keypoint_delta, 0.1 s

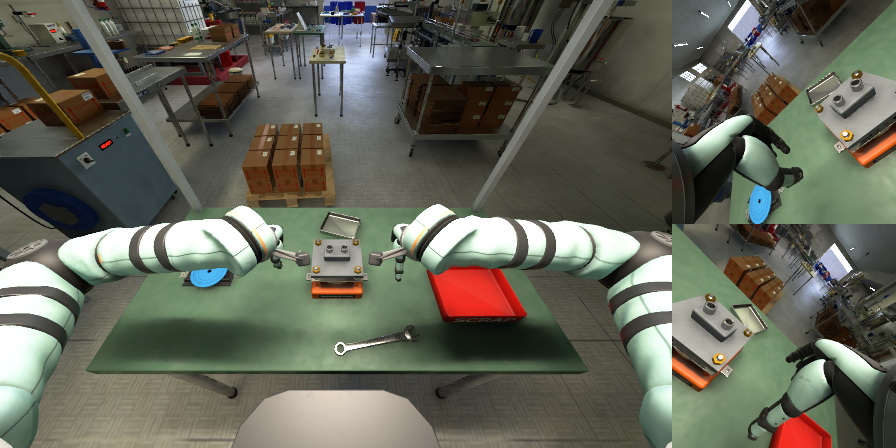R 131 403 285, 1 100 0, 8 0 100, 61, tips 13 -11 103, 13 89 104, 5 37 62. L -122 404 282, 0 100 0, 10 0 -100, 13, tips 12 -21 104, 13 -57 105, 5 -37 62. Base. Head 0 42. Camera 599, 0 73 69, 100 0 0

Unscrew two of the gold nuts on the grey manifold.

R497502500507499505494499496t500505501i500495501m500500500 L503502500497499496503499505t500500500i500500500m500500500 B500500500
